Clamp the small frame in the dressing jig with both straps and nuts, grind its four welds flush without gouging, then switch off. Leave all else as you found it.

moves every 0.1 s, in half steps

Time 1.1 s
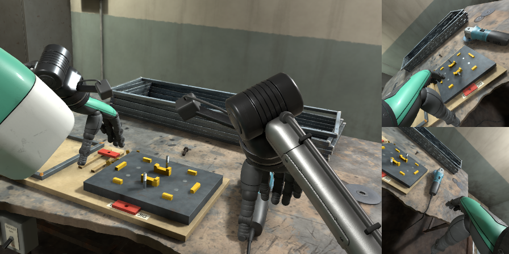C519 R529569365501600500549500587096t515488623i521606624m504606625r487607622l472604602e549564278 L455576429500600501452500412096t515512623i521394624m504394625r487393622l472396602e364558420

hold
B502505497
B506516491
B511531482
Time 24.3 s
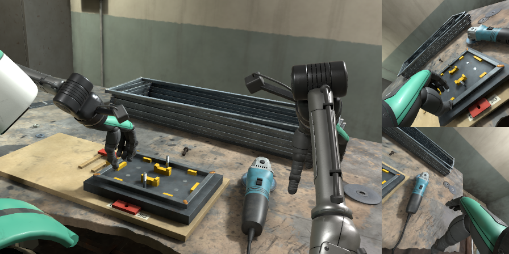C519 R556568394499600500557500582096t515488623i521606624m504606625r487607622l472604602e529566305 L464588443505599509449510414028t515475624i521432625m503432625r487432622l473430610e368535447

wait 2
Li500499500m501501500
Lt499506502i499491502m501507496r500503498
Lt499519502i497478502m501518482r501517488l502510497
Lt500531500i495469499m501521466r502526470l505526483
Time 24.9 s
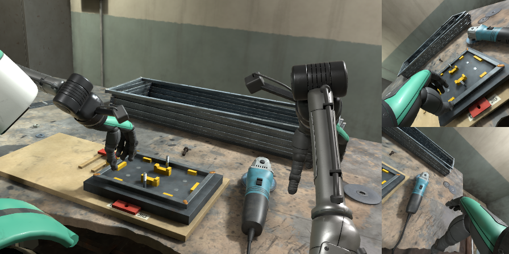C519 R556568394499600500557500582096t515488623i521606624m504606625r487607622l472604602e529566305 L464588443505599509449510414035t514481626i520422627m504440619r487438618l473432609e368535447

Lt501531497i495472496m502516459r503524455l507530464
Lm501507469r502511459l505520458
Lm501502487r501502478l501505469
Lm500500494r500500494l500500487
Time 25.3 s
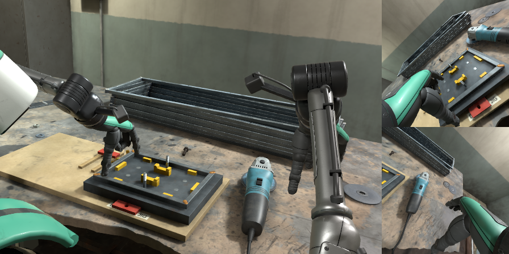C519 R556568394499600500557500582096t515488623i521606624m504606625r487607622l472604602e529566305 L464588443505599509450510414071t515511623i515395624m506457577r490460570l479462565e368535447

Lr500500498
Lr500500498l500500498
hold
Lr500500498l500499498
L500500500
Lr500499499
hold
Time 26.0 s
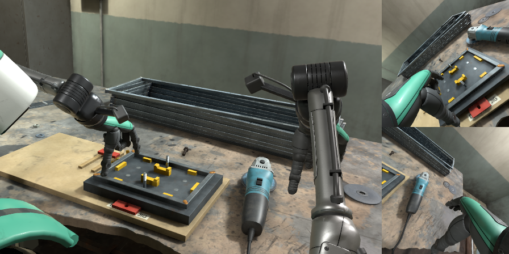C519 R556568394499600500557500582096t515488623i521606624m504606625r487607622l472604602e529566305 L464588443505599509449510414072t515512623i515394623m506456574r490460566l479461560e368535447

hold
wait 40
L502498496500514500500t500497501i500510502
L503498492498532501500t500491501i500512502
L504498489500546503500t500489501
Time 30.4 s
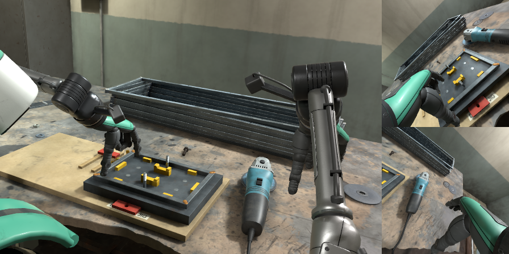C519 R556568394499600500557500582096t515488623i521606624m504606625r487607622l472604602e529566305 L464588442505600508441510420065t515509624i515403625m506456574r490460566l479461560e366537447

L502500487498554504500t500494500i500505500e463516506
L504500486498558504500t500495500
L505498485497558503500t499491501i500509501m500500499r500500499l500500499
L505498485497558503500t500497500i499500500m500501500r499500500l500501500
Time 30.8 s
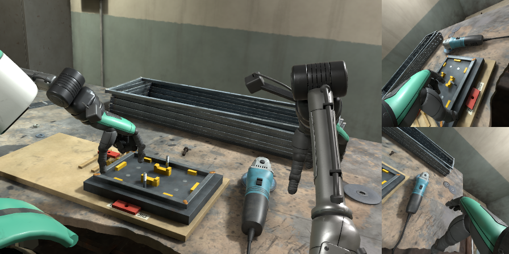C519 R556568394499600500557500582096t515488623i521606624m504606625r487607622l472604602e529566305 L465588440505600505414507449052t515499624i515409625m506456574r490460566l479461560e359541449

L504498486500558503500i500498500l500501500
L504498486500560503500m500500501l500500501
L505500485498560504500e498520507
L505506485498558504500e508518506
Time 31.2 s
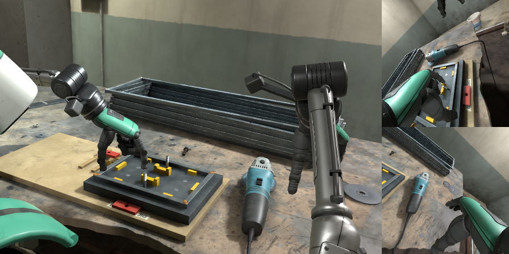C519 R556568394499600500557500582096t515488623i521606624m504606625r487607622l472604602e529566305 L466588437503600503401504489052t516499624i515407625m506457575r489460566l478461560e357546450

L505512485498558504500r501500500e515522508
L507526481498558504500e520532512
L509538477498554501500l500500499e528534511
L509546477498542501500e526532509
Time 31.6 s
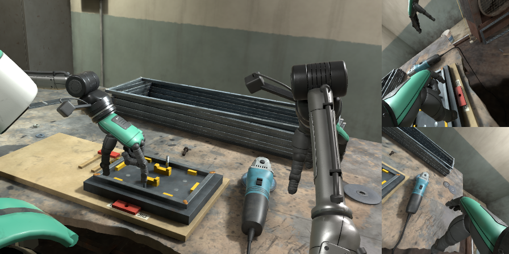C519 R556568394500600500557500582096t515488623i521606624m504606625r487607622l472604602e529566305 L468593432501600500404501529052t515499624i515407625m506456575r490460566l478461560e362551452

L507544481498530501500e521522506
L502528487e511516504
Le501506502
hold
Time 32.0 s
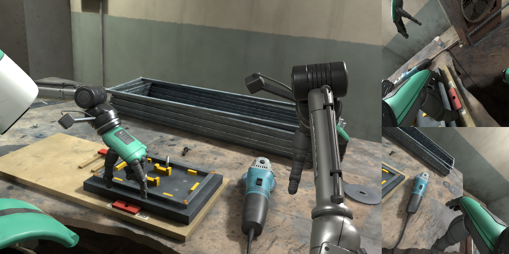C519 R556568394499600500557500582096t515488623i521606624m504606625r487607622l472604602e529566305 L469600430500600500409501542052t515499624i515407625m506456575r490460566l478461559e365555453

hold
L500498500501502502500
hold
L500500500500500500500
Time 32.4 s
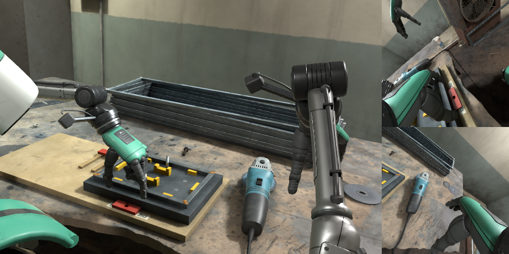C519 R556568394499600500557500582096t515488623i521606624m504606625r487607622l472604602e529566305 L468599430500600500409500542052t515499624i515407625m506456575r490460566l478461559e365554453

hold
hold
hold
L500514500t500499500i500501500
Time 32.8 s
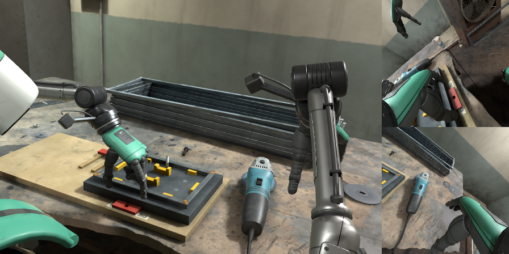C519 R556568394499600500557500582096t515488623i521606624m504606625r487607622l472604602e529566305 L469600430500600500409500542052t515499624i515407625m506456575r490460566l478461559e365555453

L502526499
L500532500
L500528500i500501500
L500524500
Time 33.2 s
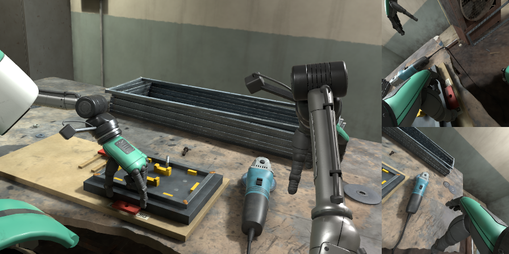C519 R556568394499600500557500582096t515488623i521606624m504606625r487607622l472604602e529566305 L469606430500600500409500542051t516498624i515408625m506456575r490460566l478461559e365557453

L500520500
L499512498
hold
L500500500
hold
L500500500
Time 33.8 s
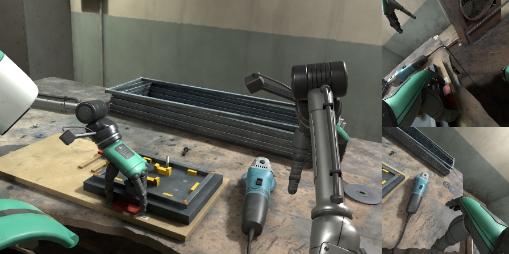C519 R556568394499600500557500582096t515488623i521606624m504606625r487607622l472604602e529566305 L469608430500600500409500542051t515498624i515409625m506456575r490460566l478461559e365558454

L500504500
L499508498
L499510498
L500510500
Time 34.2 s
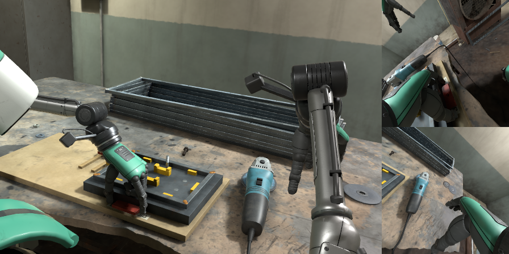C519 R556568394499600500557500582096t515488623i521606624m504606625r487607622l472604602e529566305 L469610430500600500409500542051t515498624i515409625m506456575r490460566l478461559e365559454

L500508500
L500498500r499500500
Lt499499500
hold
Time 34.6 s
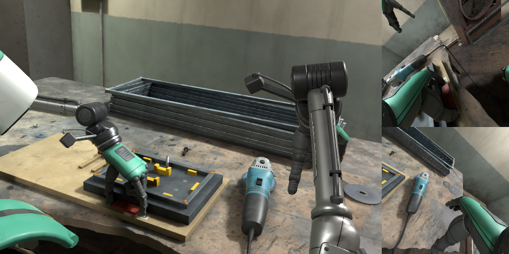C519 R556569394499600500557500582096t515488623i521606624m504606625r487607622l472604602e529566305 L469610430500600500409500542051t515498624i515409625m506456575r490460566l478461559e365559454

hold
hold
hold
L500504500t501498498i500504495
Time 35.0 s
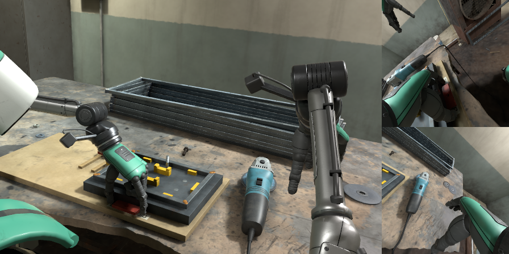C519 R556568394499600500557500582096t515488623i521606624m504606625r487607622l472604602e529566305 L469610430500600500409500542050t515497624i515409625m506456575r490460566l478461559e365559454

L500506500t500494493i500505494
Lt500494493i500505493
Lt500496494i500504493
Lt500495491i500504493
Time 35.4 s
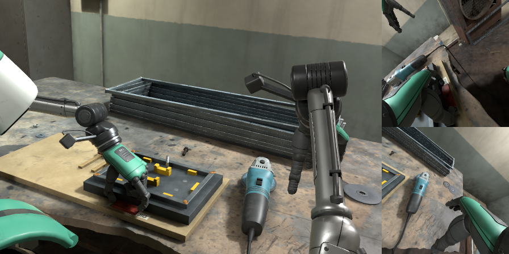C519 R556568394500600500557500582096t515488623i521606624m504606625r487607622l472604602e529566305 L469610430501600500409501542039t515491616i515417616m506456575r490460566l478461559e365559454

Lt500495491i500504492
Lt500495492i500504493
Lt501495495i501504495
Lt501495498i501505498
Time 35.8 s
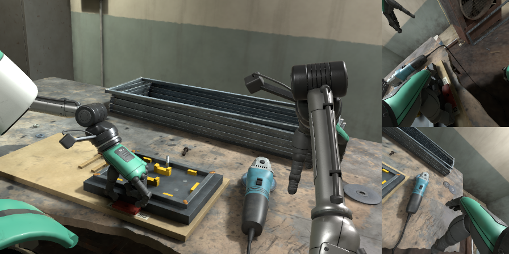C519 R556568394499600500557500582096t515488623i521606624m504606625r487607622l472604602e529566305 L469610430501600500409501542029t516484607i516422608m506456575r490460566l478461559e365559454

Lt501495499i501504499
Lt501495500i501505500
L498502501i500505500
L498500501i500505500
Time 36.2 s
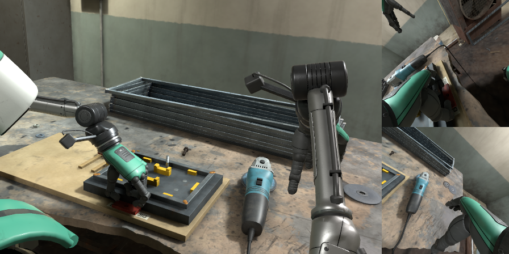C519 R556568394499600500557500582096t515488623i521606624m504606625r487607622l472604602e529566305 L469610430501600500409501542021t517478607i517429608m506456575r490460566l478461559e365559454

L498498501t500498500i500505500
L500496500i501505500
L500492500t500497500i501505500
L500486500t500497500i500505500
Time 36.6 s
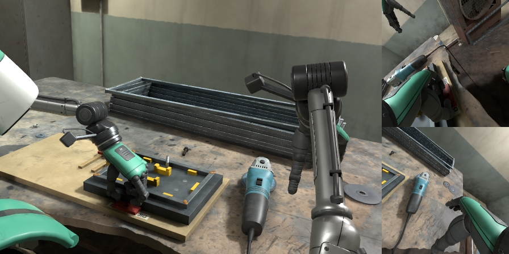C519 R556568394499600500557500582096t515488623i521606624m504606625r487607622l472604602e529566305 L469609430500600500409500542015t517476607i518434608m506456575r490460566l478461559e365559454

L499478498t500496500i500505500
L499468498t500496500i500505500
L500460500t501496500i501505500
L504448507500494500500t501496500i501505500
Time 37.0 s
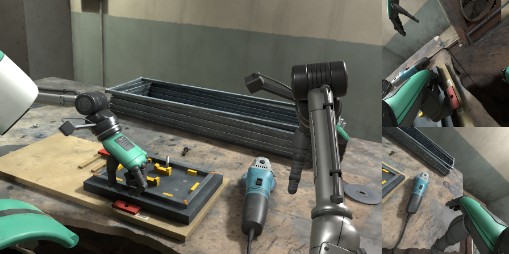C519 R556568394499600500557500582096t515488623i521606624m504606625r487607622l472604602e529566305 L469602430500600500409500542008t517471607i518440608m506457575r490460566l478461559e365557454

L507438515500488500500t501496500i501505500e503468495
L514434525500476500500t500496500i500505500
L519438534501466502500t500496500i500505500
L520456536501458502500t500496500i501505500
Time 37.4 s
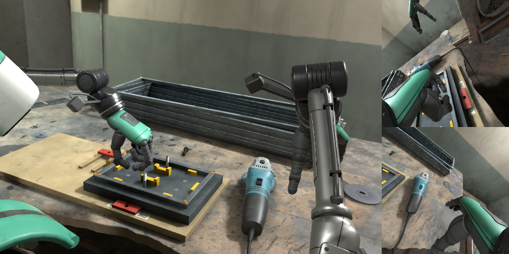C519 R556568394499600500557500582096t515488623i521606624m504606625r487607622l472604602e529566305 L472589436500600500403500523000t518466607i519446608m506457575r490460566l478461559e366551452

L517474533500452500500t500496499
L517488533500448500500t500497499
L519492534502448499500t500497500e512468490
L520498536502448499500t500497500e514466488
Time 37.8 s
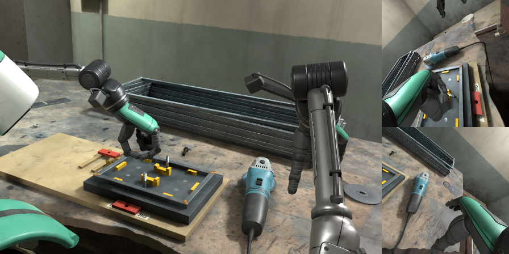C519 R556568394499600500557500582096t515488623i521606624m504606625r487607622l472604602e529566305 L476587443500600500401500487000t518462607i520448608m506456575r490460566l478461559e367545451

L520498536500448500500t500496500
L518502537500448500500t500495500
L521500540500448500500t500499499i500502499m500500499
L520500538501446502500t500498498i500504498m500500498r500499498l501500499
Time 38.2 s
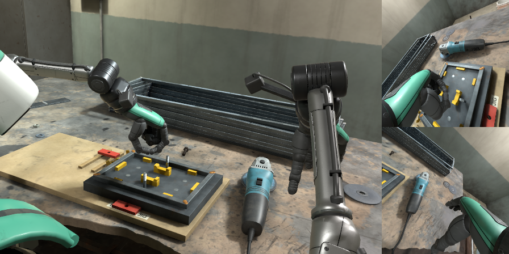C519 R556568394500600500557500582096t515488623i521606624m504606625r487607622l472604602e529566305 L480587451500600499413500452000t517460607i520448608m506456574r490460566l478461559e372540449

L521500537503448500500m500500497r501500497l501499498
L521500537502448499500i500503498m500500497l501500497e545482485
L521504540500448500500m500500497r500500497e548482483
L527508550500450500500m500500497l500500498e558490482
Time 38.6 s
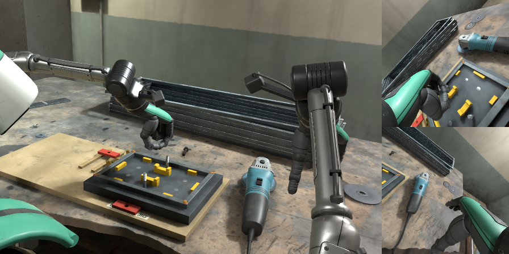C519 R556568394500600500557500582096t515488623i521606624m504606625r487607622l472604602e529566305 L484587459500600500436500423000t517460606i519449608m506456570r490460562l479461556e381537446

L532512559503452500500
L530516556503462500500m500500498r500499499l500499499
L524512543500474500500t500498499i500502499r500499499
L512506524500486500500
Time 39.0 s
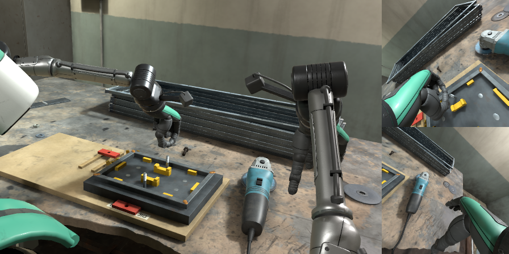C519 R556569394499600500557500582096t515488623i521606624m504606625r487607622l472604602e529566305 L490590470500600499457499410000t517461606i519449608m506456568r490459561l479460555e393538443

L504502507
Li501501499
Lt501499499
hold
